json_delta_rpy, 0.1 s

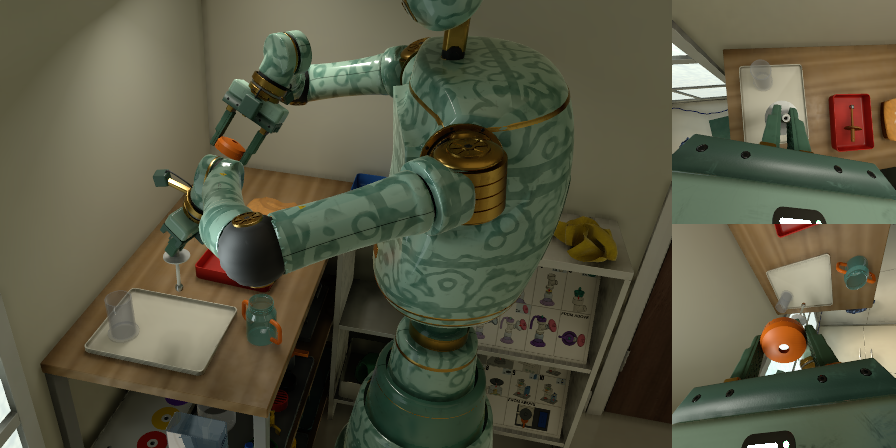R 438 -71 372, 50 22 -84, -85 34 -41, 56. L 529 44 221, 48 -26 -84, -48 -88 0, 10. Base. Camera 256 1029 909, -2 -85 -53, -100 -1 5

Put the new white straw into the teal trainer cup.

{"right": {"grip": 0.37}, "left": {"position": {"x": -25.1, "y": -1.5, "z": 0.3}, "rotation": {"roll": -0.1, "pitch": -0.2, "yaw": -1.3}, "grip": 0.07}}
